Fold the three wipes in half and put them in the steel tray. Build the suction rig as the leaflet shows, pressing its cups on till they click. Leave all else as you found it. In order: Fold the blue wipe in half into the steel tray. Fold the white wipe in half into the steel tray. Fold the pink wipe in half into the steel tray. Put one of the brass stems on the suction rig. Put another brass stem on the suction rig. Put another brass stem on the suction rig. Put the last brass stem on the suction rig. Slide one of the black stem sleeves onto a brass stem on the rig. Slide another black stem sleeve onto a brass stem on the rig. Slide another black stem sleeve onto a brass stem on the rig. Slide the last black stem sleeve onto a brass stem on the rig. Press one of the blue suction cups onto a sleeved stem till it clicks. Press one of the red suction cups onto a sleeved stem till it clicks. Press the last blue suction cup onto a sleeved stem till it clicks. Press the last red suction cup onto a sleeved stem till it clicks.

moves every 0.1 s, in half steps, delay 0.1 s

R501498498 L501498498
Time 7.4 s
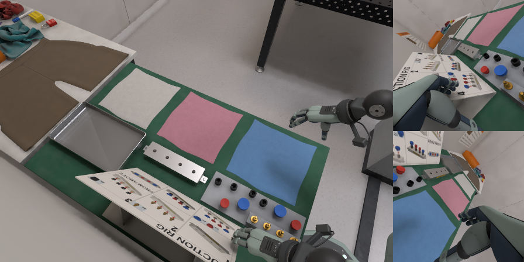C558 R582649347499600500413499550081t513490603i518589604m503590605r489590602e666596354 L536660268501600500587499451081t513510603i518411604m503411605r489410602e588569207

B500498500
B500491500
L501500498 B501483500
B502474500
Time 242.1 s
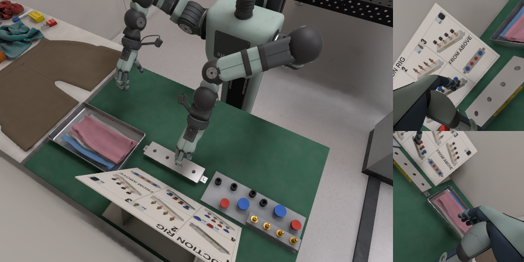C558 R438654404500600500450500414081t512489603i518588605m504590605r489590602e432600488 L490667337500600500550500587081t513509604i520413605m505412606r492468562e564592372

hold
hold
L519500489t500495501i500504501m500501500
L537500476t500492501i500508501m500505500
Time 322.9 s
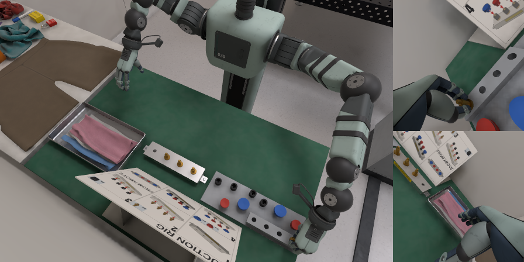C558 R439654404500600500450500414081t512489603i518588605m504590605r489590602e432600488 L570688274500600500550500587008t513474604i520453606m506453606r492466556e607615357

Lt501490497i499504498m499505497r500500498
Lt501485495i499504497m499507497
Lr500500497
Lt501488496i499505498
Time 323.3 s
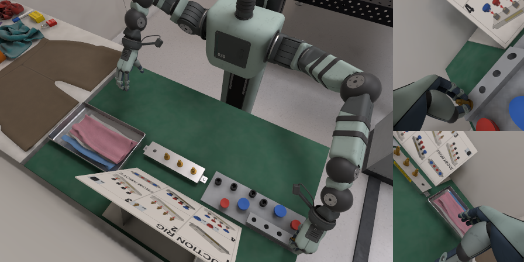C558 R439654404500600500450500414081t512489603i518588605m504590605r489590602e432600488 L570688274500600500550500587005t513472604i520455605m505453605r492466554e607615357

Lr500500498
Lt501489497m500507497r500500498
Li498505498r500500498
hold
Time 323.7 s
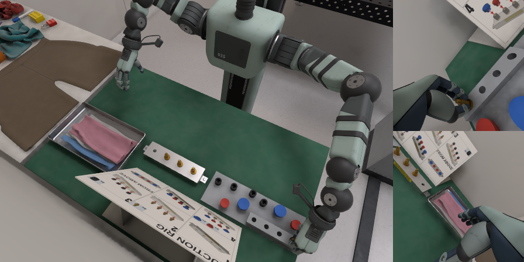C558 R439654404500600500450500414081t512489603i518588605m504590605r489590602e432600488 L570688274500600500550500587005t513472604i520455605m505453605r492466552e607615357

Lr500500498
hold
L501490503
L501474503r500499498
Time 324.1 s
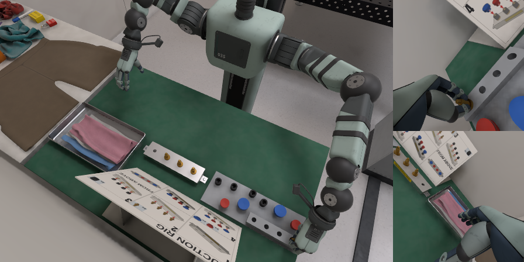C558 R439654404500600500450500414081t512489603i518588605m504590605r489590602e432600488 L570688274500600500550500587005t513472604i520455605m505454605r492466549e607615357

L493458507
L482444517
L469444525501498498500
L456462534r500499499
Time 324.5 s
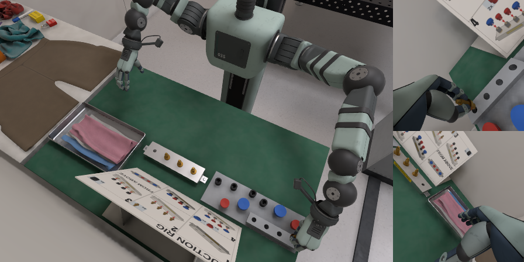C558 R439654404500600500450500414081t512489603i518588605m504590605r489590602e432600488 L567678276500600500550500587005t513472604i520455605m505454605r492465548e607611359

L449482538500500500500e494486506
L445488540
L444490542
L441490543
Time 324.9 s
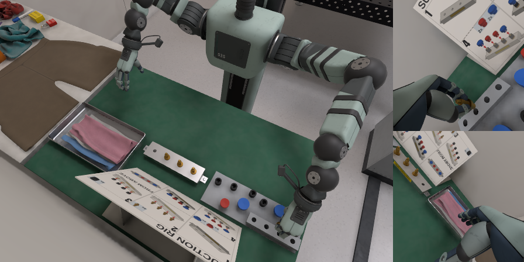C558 R439654404500600500450500414081t512489603i518588605m504590605r489590602e432600488 L556675284500600500549500587005t513472604i520455605m505454605r492464547e606606361

L440490544
L439492546
L439494546
L436494547
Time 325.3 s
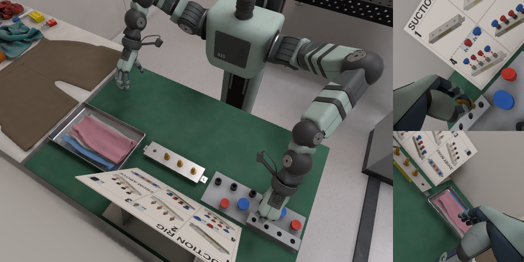C558 R439654404500600500450500414081t512489603i518588605m504590605r489590602e432600488 L543673293500600500549500587005t513472604i520455605m505454605r492464547e602602363

L436494547
L435494548
L432494549
L432494549t500488496m499506497e454492501
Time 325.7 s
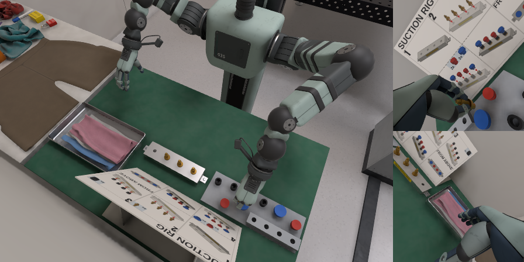C558 R439654404500600500450500414081t512489603i518588605m504590605r489590602e432600488 L528672303500600500549500587005t513472604i520455605m505454605r492464547e594598363

L435496548
L435498548
L432496549
L432496549
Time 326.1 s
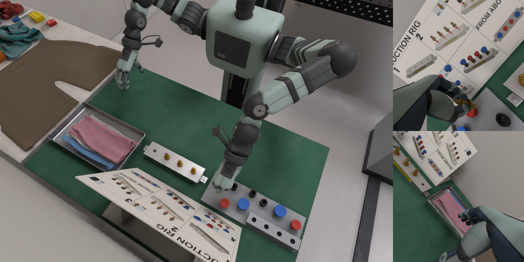C558 R439654404500600500450500414081t512489603i518588605m504590605r489590602e432600488 L514672313500600500549500587005t512472604i520455605m505453605r492464547e584596364

L436498547
L436498547
L437498545
L436498547
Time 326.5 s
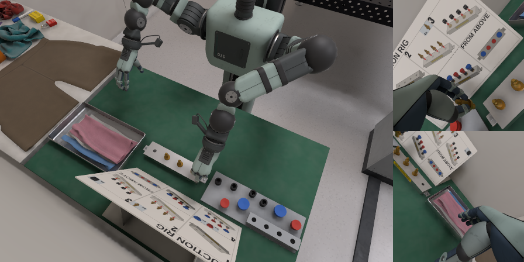C558 R438654404500600500450500414081t512489603i518588605m504590605r489590602e432600488 L499671323500600500549500587005t512472604i520455605m505453605r492464547e571594367

L436498547
L435500548e439512517
L433500547
L433500547
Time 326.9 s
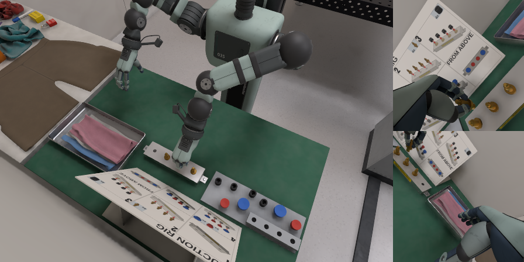C558 R438654404500600500450500414081t512489603i518588605m504590605r489590602e432600488 L484671332500600500549500587005t512472604i520455605m505453605r492464547e558595371

L434500545
L437500545
L444502542
L448504540
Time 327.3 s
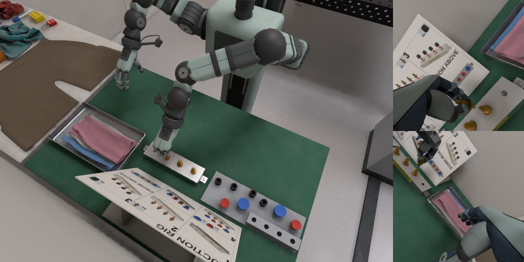C558 R438654404500600500450500414081t512489603i518588605m504590605r489590602e432600488 L469672342501600500549500587005t512472604i520455605m505453605r492464547e545597378

L455510535
L465526527
L477534521
L486532515
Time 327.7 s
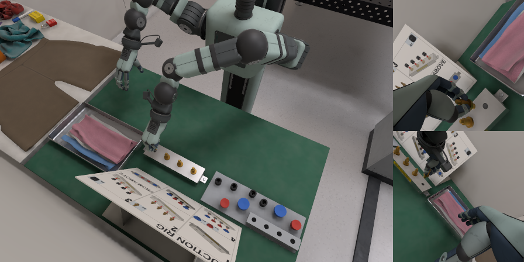C558 R438654404500600500450500414081t512489603i518588605m504590605r489590602e432600488 L460676349501600500549500587005t512472604i520455605m505453605r492464547e535602384

L492522509
hold
hold
L504498501
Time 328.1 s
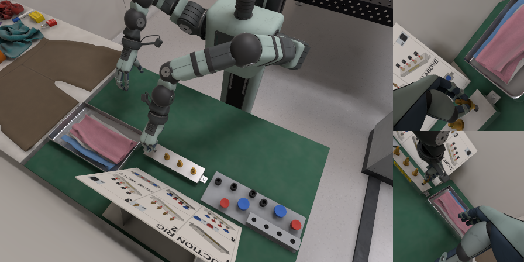C558 R438654404500600500450500414081t512489603i518588605m504590605r489590602e432600488 L458680350500600500549500587005t512472604i520455605m505453605r492464547e532605385

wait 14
Lt499488496
hold
hold
hold
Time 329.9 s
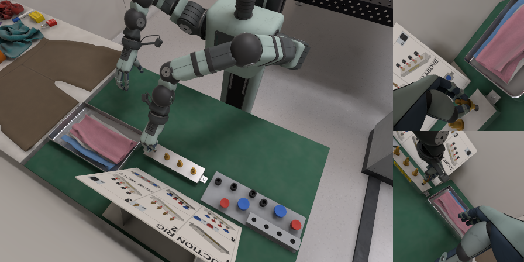C558 R438654404500600500450500414081t512489603i518588605m504590605r489590602e432600488 L458680350500600500549500587005t511472604i520455605m505453605r492464547e532605384

hold
hold
hold
hold
hold
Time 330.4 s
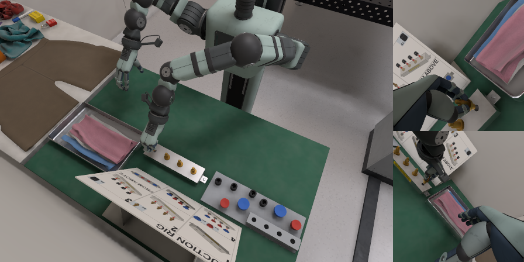C558 R438654404500600500450500414081t512489603i518588605m504590605r489590602e432600488 L458680350500600500549500587005t511471604i520455605m505453605r492464547e532605385

Lt502488497m500507497
hold
hold
hold
L503500502
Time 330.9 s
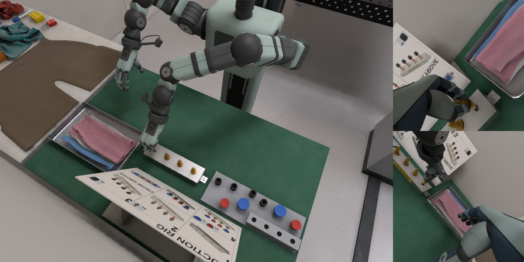C558 R438654404500600500450500414081t512489603i518588605m504590605r489590602e432600488 L458680350500600500549500587005t511471604i520455605m505453606r492464547e532605385

hold
L503504502496500499500
L503506502494500498500
L503506502
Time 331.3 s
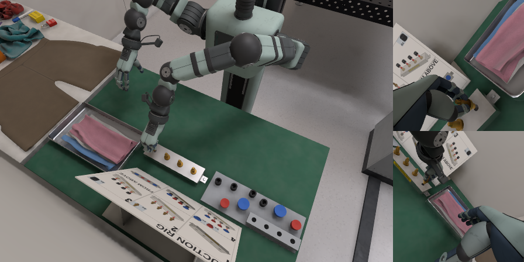C558 R438654404500600500450500414081t512489603i518588605m504590605r489590602e432600488 L458681350501600498549502587005t511471604i520455605m505453606r492464547e532605385

L503506502498500499500
L503508502
L504508501
L504508501
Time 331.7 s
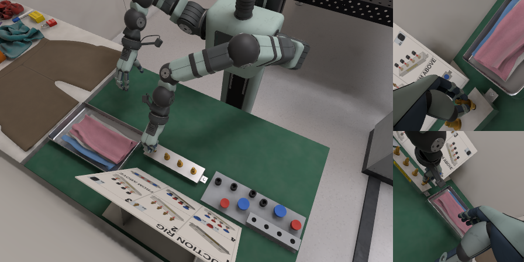C558 R438654404500600500450500414081t512489603i518588605m504590605r489590602e432600488 L458683351502600497550502587005t511471604i520455605m505453606r492464547e531606385

L503506499
L502506501
L502508501
L503508502
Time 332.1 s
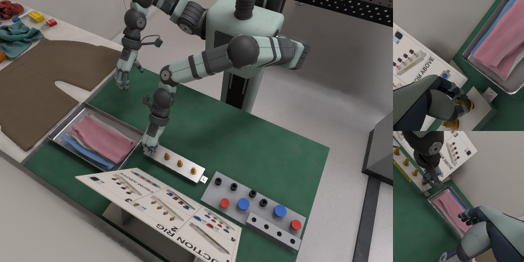C558 R438654404500600500450500414081t512489603i518588605m504590605r489590602e432600488 L458685350502600497549502587005t511471604i520455605m505453606r492464547e531607385

L503508502
L502506501
L503506499
L503504499t502488495m500508496
